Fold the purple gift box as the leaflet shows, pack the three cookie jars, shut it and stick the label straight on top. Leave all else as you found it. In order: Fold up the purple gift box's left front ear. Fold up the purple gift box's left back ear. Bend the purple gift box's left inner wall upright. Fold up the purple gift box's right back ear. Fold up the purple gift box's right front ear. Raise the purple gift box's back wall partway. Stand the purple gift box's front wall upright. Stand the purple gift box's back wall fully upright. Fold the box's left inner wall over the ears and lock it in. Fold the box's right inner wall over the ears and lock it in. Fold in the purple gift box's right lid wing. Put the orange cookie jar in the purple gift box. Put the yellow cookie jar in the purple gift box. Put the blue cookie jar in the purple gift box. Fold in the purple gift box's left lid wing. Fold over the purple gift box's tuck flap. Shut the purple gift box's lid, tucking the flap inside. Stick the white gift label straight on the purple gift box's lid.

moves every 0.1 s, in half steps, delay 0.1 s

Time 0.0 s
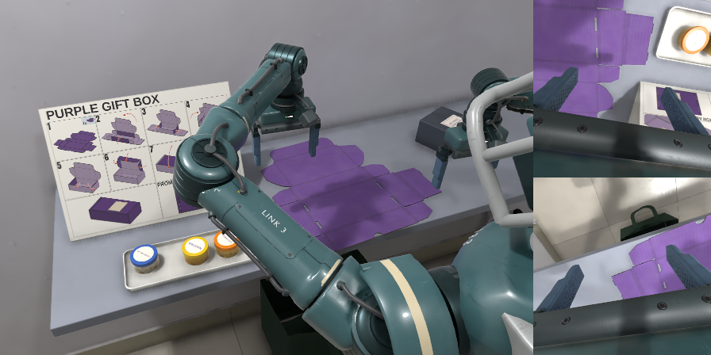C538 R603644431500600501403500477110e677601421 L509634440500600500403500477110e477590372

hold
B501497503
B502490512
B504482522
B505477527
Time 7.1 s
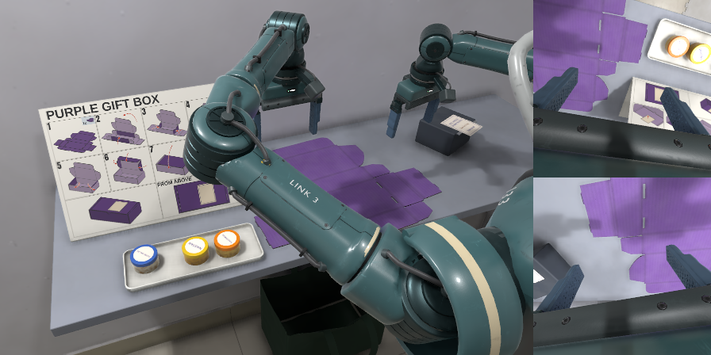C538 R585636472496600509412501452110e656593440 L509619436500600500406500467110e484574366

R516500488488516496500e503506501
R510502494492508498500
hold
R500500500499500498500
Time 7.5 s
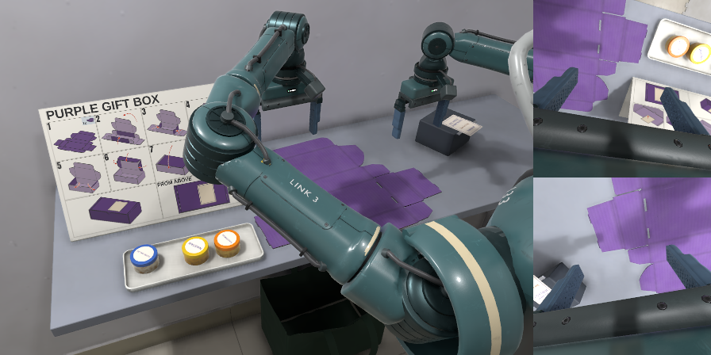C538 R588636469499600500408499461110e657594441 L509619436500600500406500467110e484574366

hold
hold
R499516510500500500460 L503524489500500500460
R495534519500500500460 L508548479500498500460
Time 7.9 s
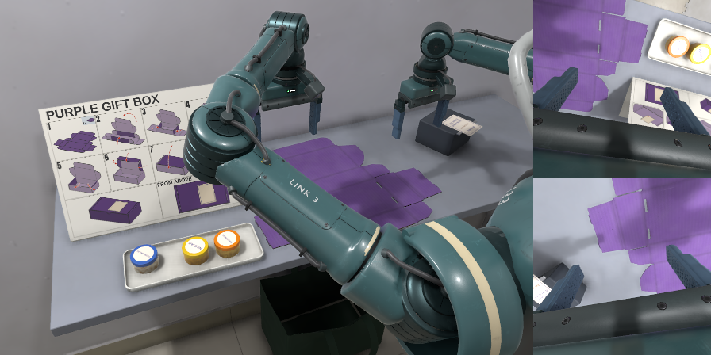C538 R588637470500600500408500461110e656594441 L509619436500600500406500467110e484574366

R492546526500500500460 L510566470500498500460
R492552529501500502460 L511576468500498500460
R495554529501500502460 L512580467500498500460
R495554529500500500460 L512580467500498500460e481528481
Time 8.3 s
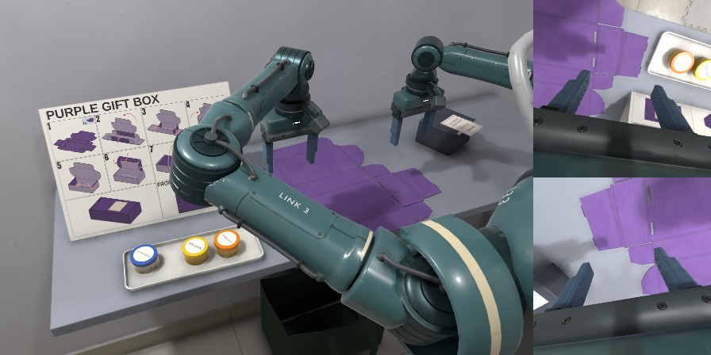C538 R586647475499600500408499461077e654599441 L511635429500600500406500466077e479580362

R493556528500500500460 L512580467502498499460e484524482
R493556528501500502460 L511580468499498498460e486526485
R495556526501500502460 L512580469499498498460e489528490
R494556525500500500460 L512580469500498500460
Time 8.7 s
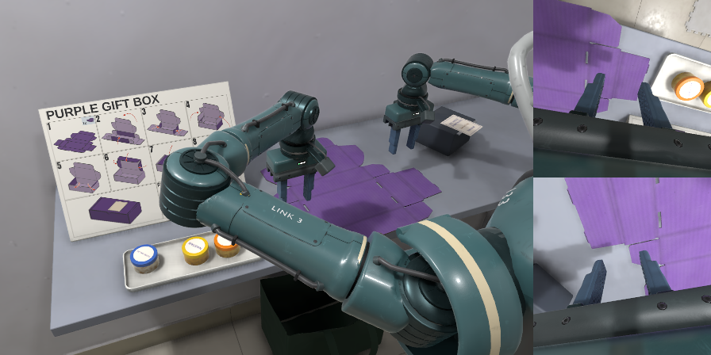C538 R585659482499600500408499461041e650605441 L514653422500600500407500464041e476586359

R495556522502500499464 L510580470500498500464
R495558519e481518495 L508580474
R497550514e483518496 L507570481500498500500
R498540508e488520496 L506558487
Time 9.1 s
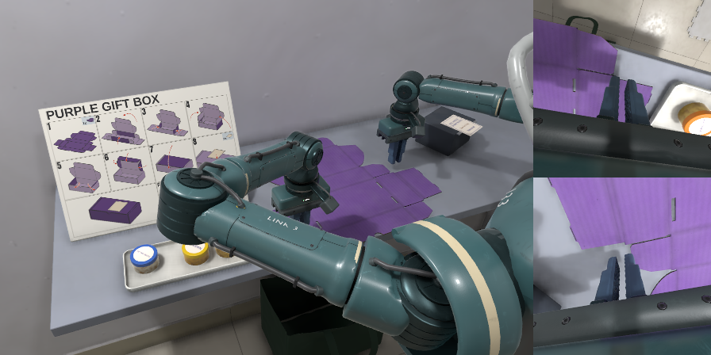C538 R584672486500600500408500461005e644610440 L516670416500600500407500463005e474593358

R499530506501500502500e492516498 L503540493502498499500
R499520503e497508499 L501526497
R497508495 L503512505
R494502487 L507502512
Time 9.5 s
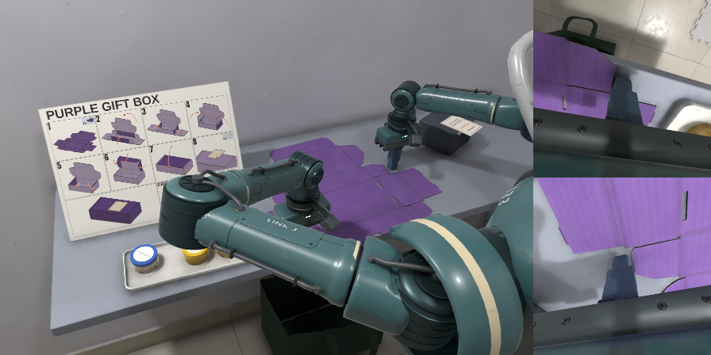C538 R584678487499600501408499461000e642614440 L517678415500600500408501462000e474597358

R501502490 L509500515
R511502495498502501500 L511500514500502500500
R525502499498506501500 L516500518502504499500
R533502501499506498500 L522500524502506499500
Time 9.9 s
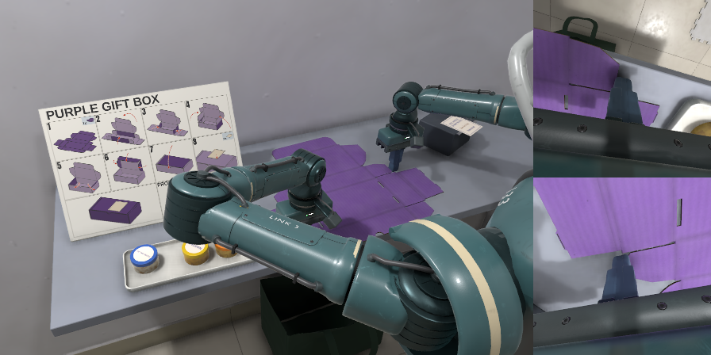C538 R585678486499600501407499463000e645614440 L518678417500600500407500462000e475597361

R537502503499506498500 L526500526502508499500
R535502504498506501500 L527500525502508499500
R527502502498504501500 L521500520
R520500502 L515500512502504499500
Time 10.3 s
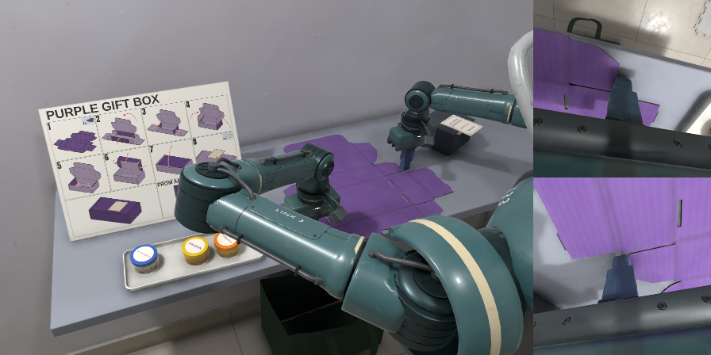C538 R593678487499600501406499467000e652614440 L523678422500600500406500467000e478597367

R517488508 L506500501
R515472512 L501500490
R498460497500502500500 L497502483
R478458471 L494502483
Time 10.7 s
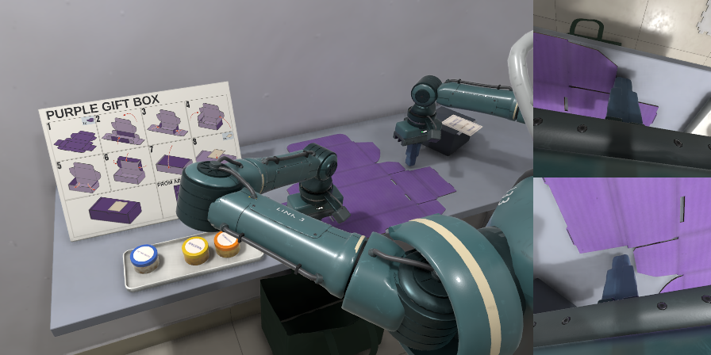C538 R596674488499600500405499468000e655613441 L524678421500600501405500469000e478597367

R460468450
R446478435500500500540e489486502 L497502495
R438486430500500500540e478490502
R439494427499500498540e474496500
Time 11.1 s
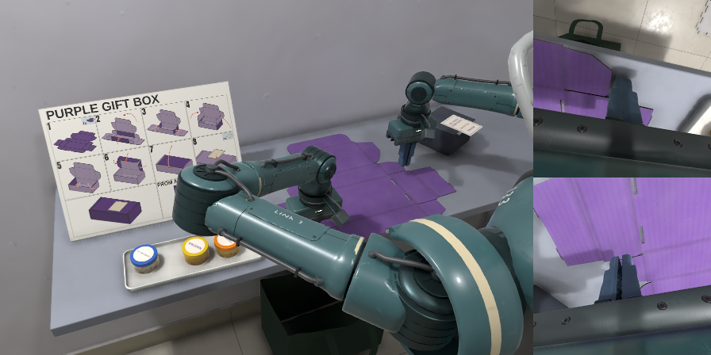C538 R586667476499600501405499468008e654609441 L523678420500600501405500469000e477597365

R439508427500500500540
R442522432500500500540
R454540448498500501540
R469550465498500501536
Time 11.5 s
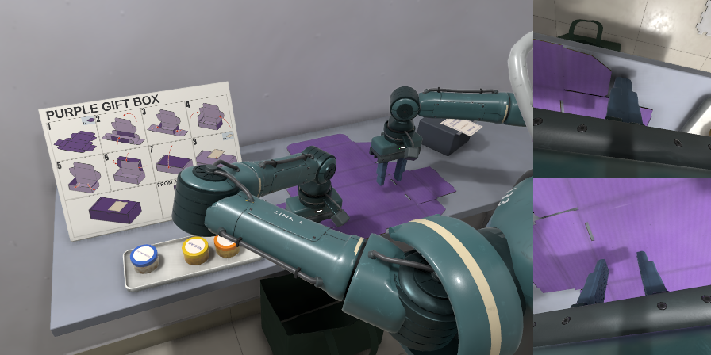C538 R573670461499600501405499468044e647610441 L523678419500600501405500469000e477597365

R484546482
R493534493
R499520498
hold
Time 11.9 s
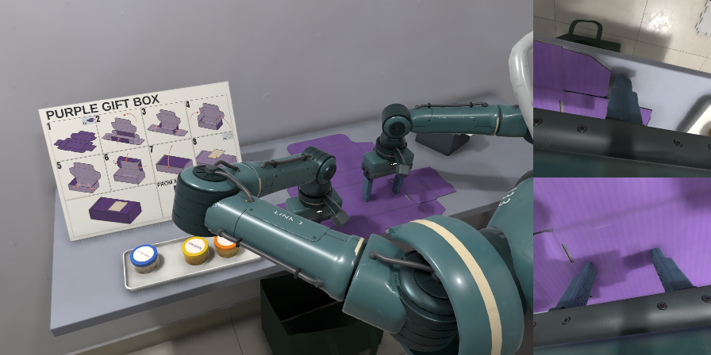C538 R570677458498600501405499468075e644615440 L523678419500600501405500469000e477597365

R504520500
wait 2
L506502506
L511502510500498500500
L515502512
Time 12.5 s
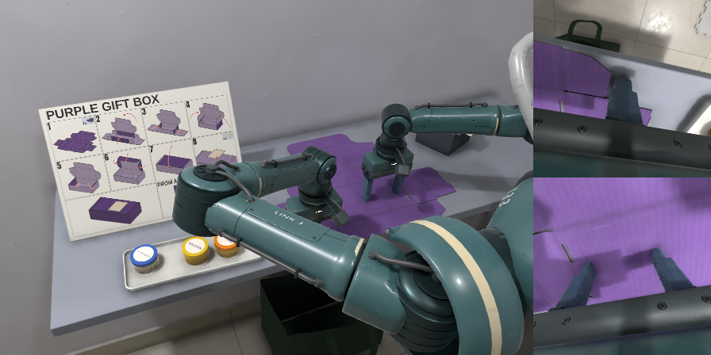C538 R570677458498600501405499468075e643615440 L523678419500600500405500468000e477597365

L513500510
L510494505
L509486506
L511474507e505482504
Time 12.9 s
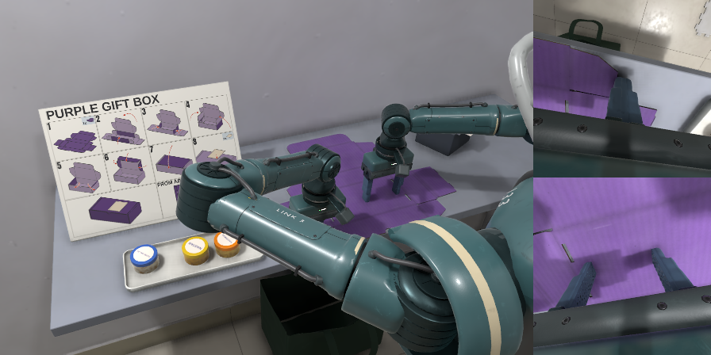C538 R570677458499600501405499468075e644615440 L525678420499600500405499467000e478597367

L515466509501500494500
L525460513505500485500
L536460516509502473500
L553472521512502467500
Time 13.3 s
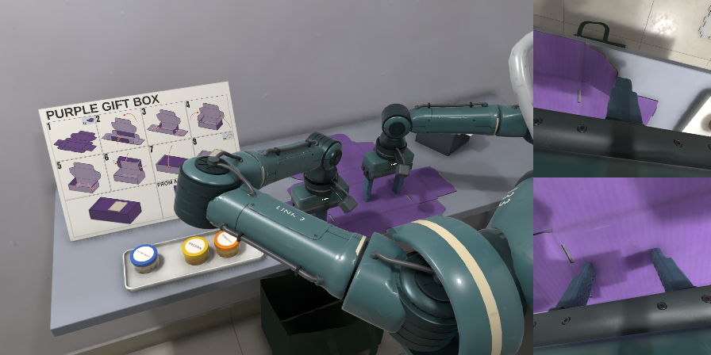C538 R570677458498600501405499468075e644615440 L528670421506600502406506467000e478594366

L566488527512500467500
L565506526510500475500
L559520523505500485500e518512529
Re500504500 L548532517501500497500e528508542
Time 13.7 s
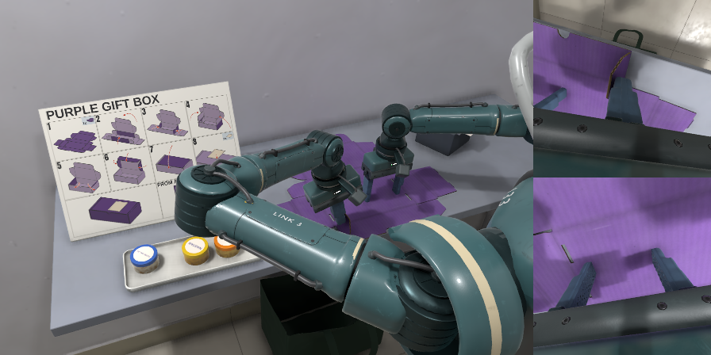C538 R570677458498600501405499468075e644615440 L541668426526596510409528469000e477598366

L534536514498500508500
L519530507496500509500
L505518509497500507500
L488494522499500506500
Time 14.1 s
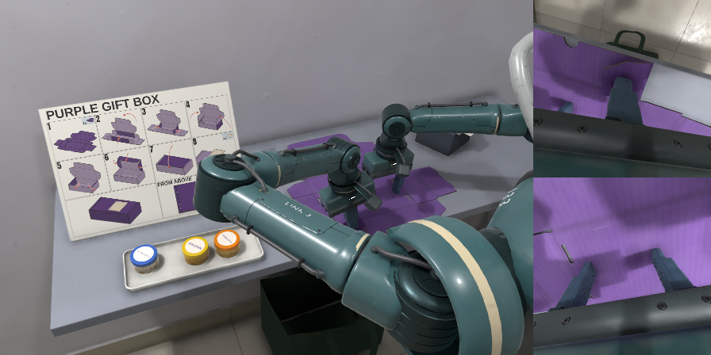C538 R570677458498600501405499468075e643614440 L548675428522597508408523469000e483599374

L472474538497500507500
L454466552497500507500
L441470560498500508500
L432478561498500508500
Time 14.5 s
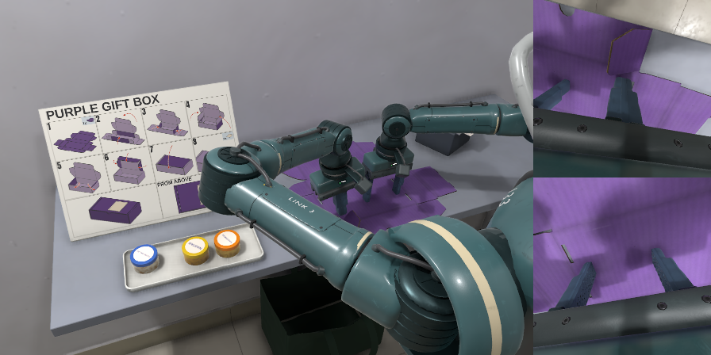C538 R570677458498600501405499468075e643614440 L540669437517598506407518468000e485597376

L428488558498500508500e514492515
L424498556496500509500
L424502556498500508500
L426512555498500508500
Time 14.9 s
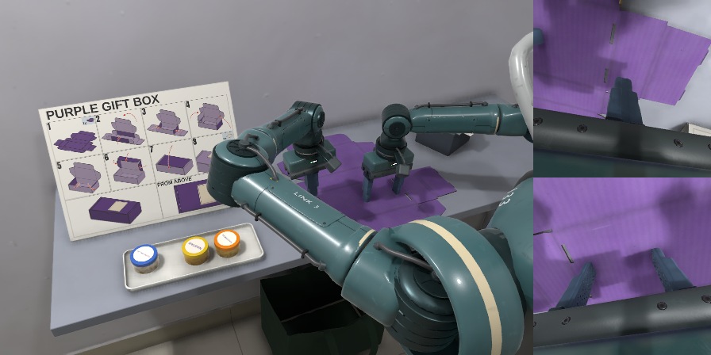C538 R570677458498600501405499468075e643614440 L524667449511599504406511468000e488596379

L428524551498500508500
L444538542498500508500
L461548529496500509500
L479544515497500511500
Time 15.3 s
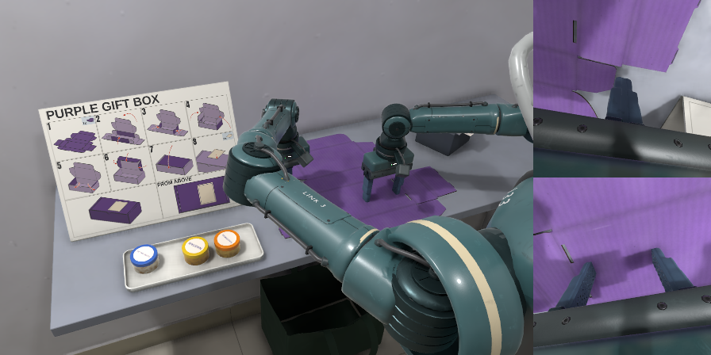C538 R570677458498600501405499468075e643614440 L510673459505600502405506468000e494601385

L491532508499500510500
L498518504
hold
hold
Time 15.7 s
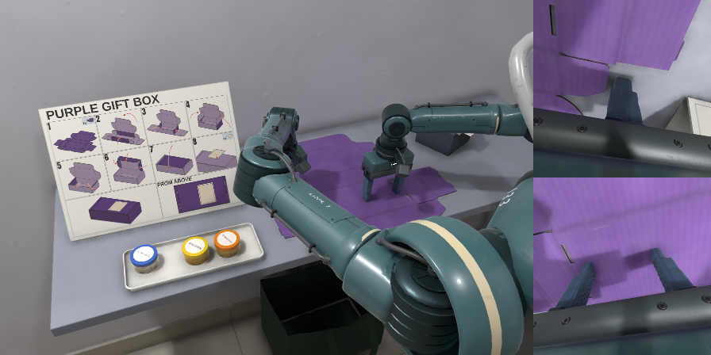C538 R570677458498600501405499468075e643614440 L508678460500600501405500468000e497605388

hold
hold
hold
L498502504
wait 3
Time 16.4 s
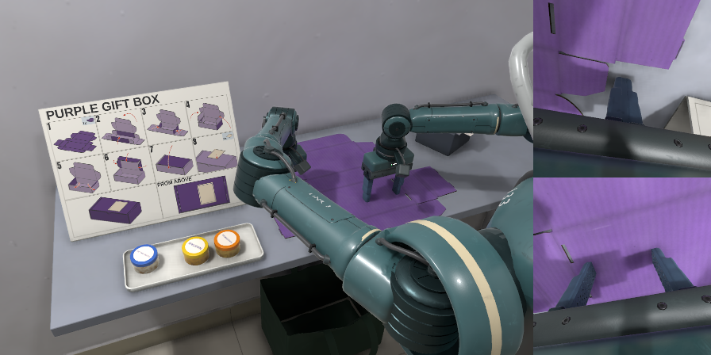C538 R570677458498600501405499468075e643614440 L508678460500600501405500468000e497605388

L509504504
L519504505498498501500e511492507
L520504506
L513502506499500498500
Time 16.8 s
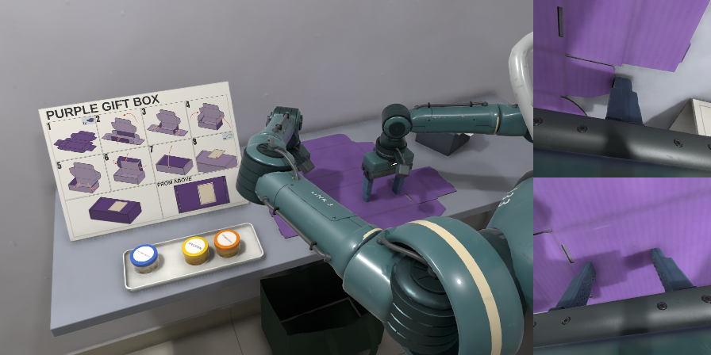C538 R570677458498600501405499468075e643614440 L510678461500600500405500467000e498604389

L508496505
L510488505
L513476506
L516468507502500496500
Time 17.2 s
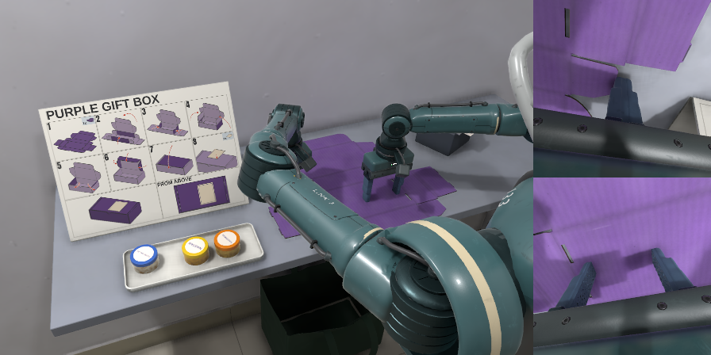C538 R570677458498600501405499468075e644614440 L511676461499600500406499467000e499604389

L527462509505500485500
L539462514509502473500
L555474520511502465500
L569492524511500465500
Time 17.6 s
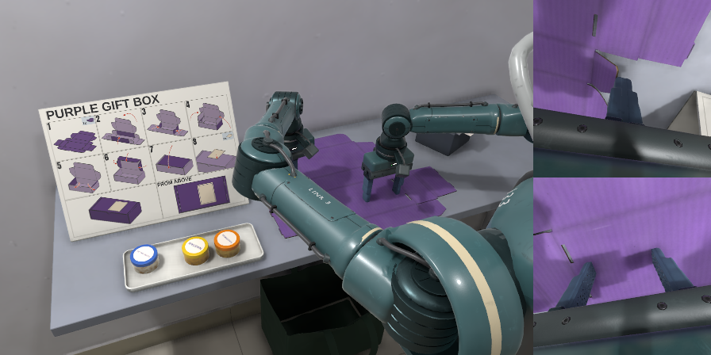C538 R570677458498600501405499468075e644614440 L516667463512599505406513468000e497601388

L570512525508500474500
L559520523504500488500e523514519
L547534518500500500500
L533538515497500507500
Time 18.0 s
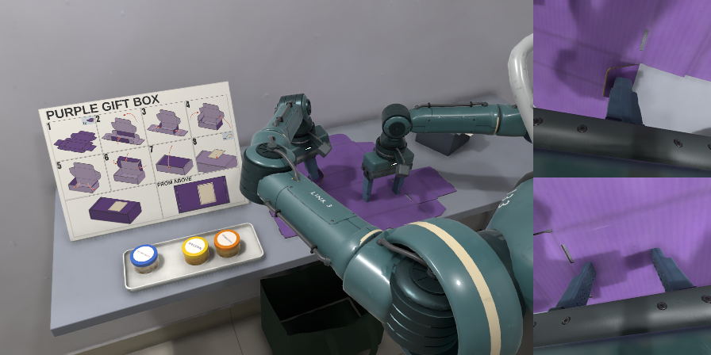C538 R570677458498600501405499468075e644615440 L530670468526596510409528469000e499605390

L517532508498500508500
L507518500497500507500
L497494480497500507500
L491474459497500507500
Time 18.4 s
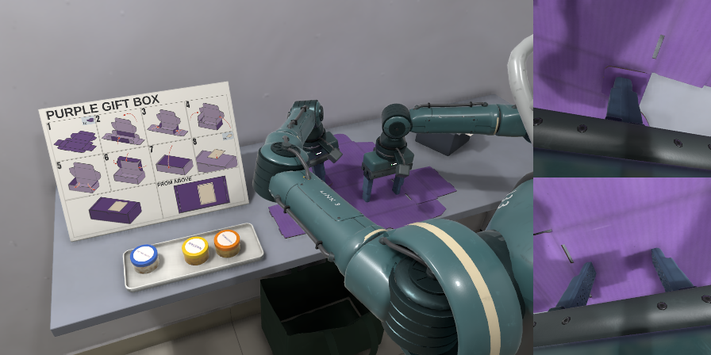C538 R570677458498600501405499468075e644615440 L534675468521598507408522468000e505607393

L472466442498500508500
L455470434498500508500
L440480436495500508500e441468447
L433490440495500508500e449474447
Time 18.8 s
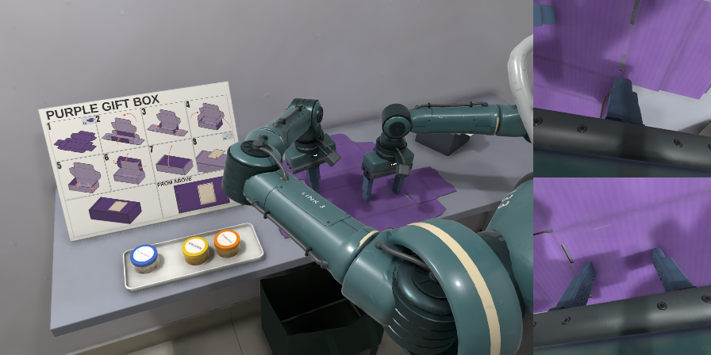C538 R570677458498600501405499468075e644615440 L526668455515599507407516468000e493600384

L429498445495500508500e453484447
L424504446495500508500
L425512450495500508500
L428526452495500508500
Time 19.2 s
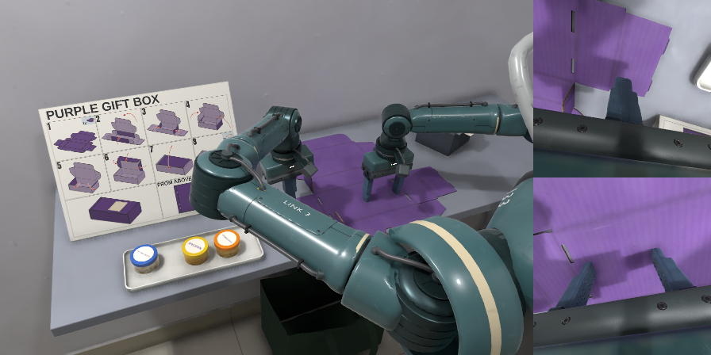C538 R570677458498600501405499468075e644614440 L511667442509600504406510467000e482596373

L444538462495500508500
L461546475498500508500
L480542487498500508500
L491532496497500507500e504502507
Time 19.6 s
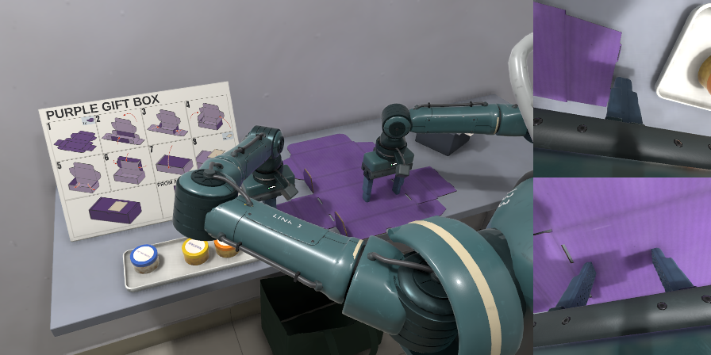C538 R570677458498600501405499468075e644614440 L500676434503600502406503467000e477599365

L498516501
L499504503499500503500
hold
hold
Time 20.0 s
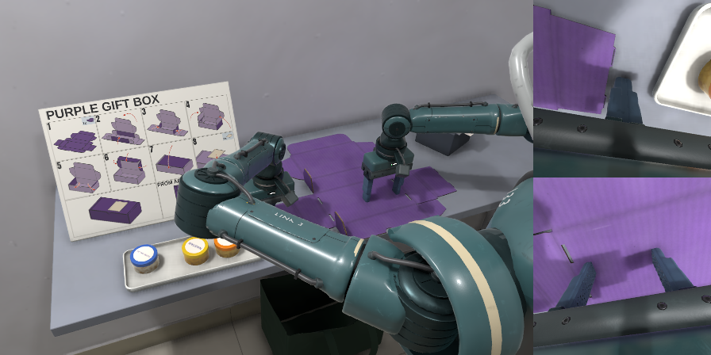C538 R570677458498600501405499468075e643614440 L499678434500600501405500467000e478599366

L509504506
L517504508
L520504509
L519502507
